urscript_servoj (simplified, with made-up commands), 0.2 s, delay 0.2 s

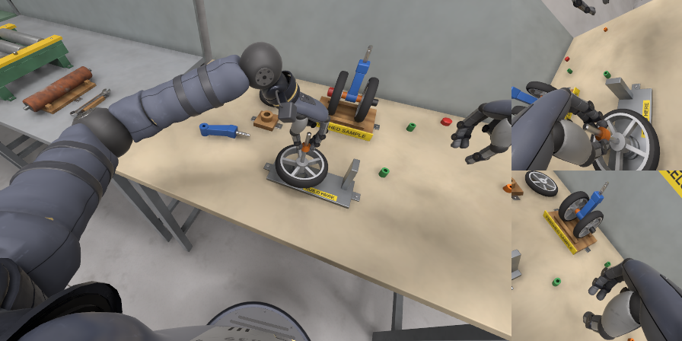R joints 81 76 -66 119 -105 73 -146, 501 -321 203, 0 0 -100, 99 17 0, 24, tips 15 27 124, 24 66 125, 6 67 125, -10 41 66, -22 39 60. L joints 71 26 -65 100 76 -69 3, 517 -22 137, -2 -4 -100, -41 91 -3, 14, tips 15 -30 125, 24 -59 126, 7 -60 125, -10 -41 60, -21 -41 54. Torso joints 685. Base. Camera 123 16 529, 59 13 -80, 21 -98 0
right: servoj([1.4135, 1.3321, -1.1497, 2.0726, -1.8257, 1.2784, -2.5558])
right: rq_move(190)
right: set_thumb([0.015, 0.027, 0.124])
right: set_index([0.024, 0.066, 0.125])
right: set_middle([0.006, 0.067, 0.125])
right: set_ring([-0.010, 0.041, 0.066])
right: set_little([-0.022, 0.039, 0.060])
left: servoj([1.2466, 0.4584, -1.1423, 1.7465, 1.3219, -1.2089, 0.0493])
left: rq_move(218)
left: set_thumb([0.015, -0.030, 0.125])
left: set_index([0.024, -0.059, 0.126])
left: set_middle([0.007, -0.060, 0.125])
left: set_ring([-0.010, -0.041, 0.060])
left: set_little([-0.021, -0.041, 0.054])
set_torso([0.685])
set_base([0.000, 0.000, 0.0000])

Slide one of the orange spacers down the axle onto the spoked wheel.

right: servoj([1.4120, 1.3327, -1.1506, 2.0735, -1.8272, 1.2765, -2.5550])
right: rq_move(191)
right: set_little([-0.021, 0.039, 0.060])
left: servoj([1.1877, 0.4732, -1.1906, 1.7412, 1.2747, -1.1344, 0.0284])
left: rq_move(255)
left: set_thumb([0.017, -0.037, 0.124])
left: set_index([0.023, -0.053, 0.124])
left: set_middle([0.006, -0.057, 0.125])
left: set_ring([-0.010, -0.042, 0.059])
left: set_little([-0.021, -0.040, 0.054])
set_base([0.000, 0.000, -0.0002])
